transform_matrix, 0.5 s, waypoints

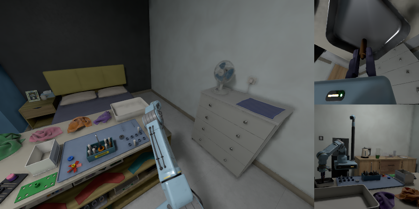R 701 -257 63, 0 0 -100, 86 -52 0, 16. Base. Camera 17 138 729, 74 -44 -50, -51 -86 0
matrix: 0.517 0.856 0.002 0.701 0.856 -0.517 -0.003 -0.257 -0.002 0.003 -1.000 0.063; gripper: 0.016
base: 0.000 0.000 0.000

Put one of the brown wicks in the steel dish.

matrix: 0.517 0.856 0.002 0.721 0.856 -0.517 -0.003 -0.224 -0.002 0.003 -1.000 0.050; gripper: 0.012
